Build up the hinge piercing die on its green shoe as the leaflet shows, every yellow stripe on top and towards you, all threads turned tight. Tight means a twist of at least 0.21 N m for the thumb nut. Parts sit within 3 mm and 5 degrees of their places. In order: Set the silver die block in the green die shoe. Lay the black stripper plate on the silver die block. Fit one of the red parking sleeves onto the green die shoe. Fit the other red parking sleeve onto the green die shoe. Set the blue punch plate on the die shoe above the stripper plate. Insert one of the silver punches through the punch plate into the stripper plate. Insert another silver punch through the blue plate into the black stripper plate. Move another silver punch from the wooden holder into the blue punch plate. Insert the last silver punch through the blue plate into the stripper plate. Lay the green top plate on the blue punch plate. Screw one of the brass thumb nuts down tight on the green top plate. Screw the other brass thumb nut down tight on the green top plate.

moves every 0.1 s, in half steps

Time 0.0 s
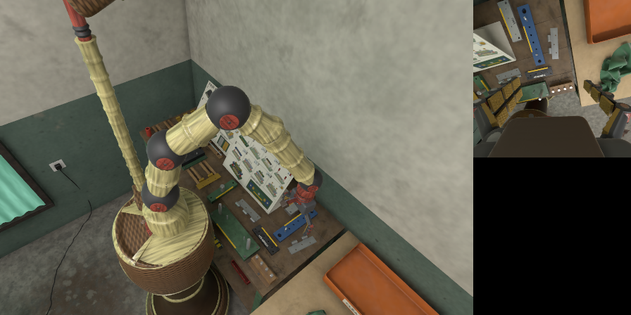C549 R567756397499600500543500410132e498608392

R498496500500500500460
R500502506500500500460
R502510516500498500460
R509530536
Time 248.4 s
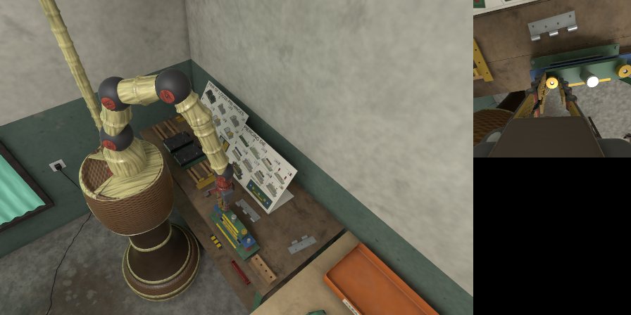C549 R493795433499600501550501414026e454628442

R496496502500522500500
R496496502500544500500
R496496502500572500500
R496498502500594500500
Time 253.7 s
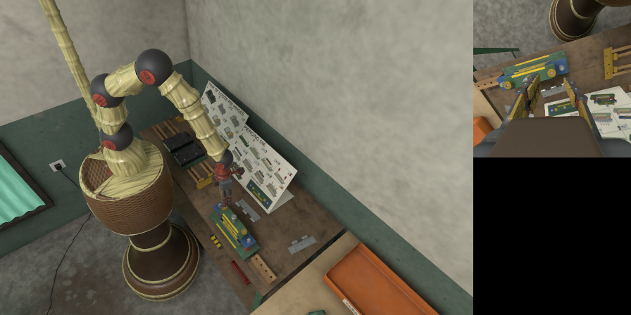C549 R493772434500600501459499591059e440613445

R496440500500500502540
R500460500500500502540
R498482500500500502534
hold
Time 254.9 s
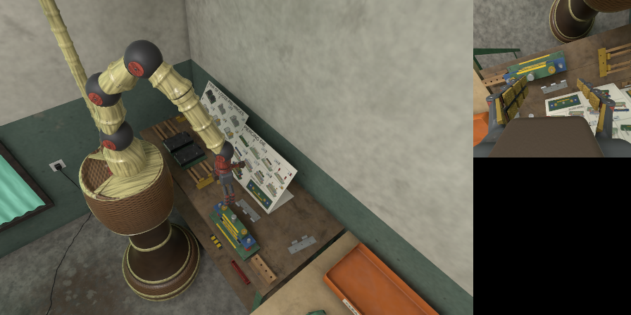C549 R493764433499600501459499591110e434609446

hold
hold
hold
hold
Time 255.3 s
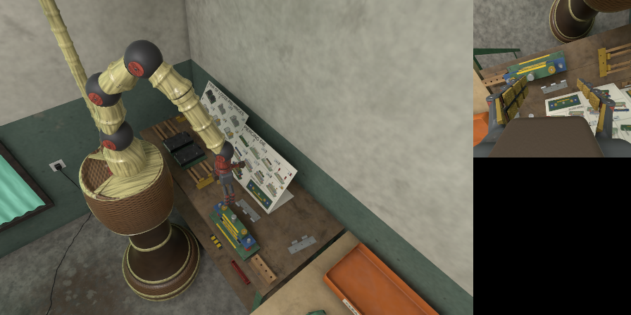C549 R493764433499600501459499591110e434609446

done
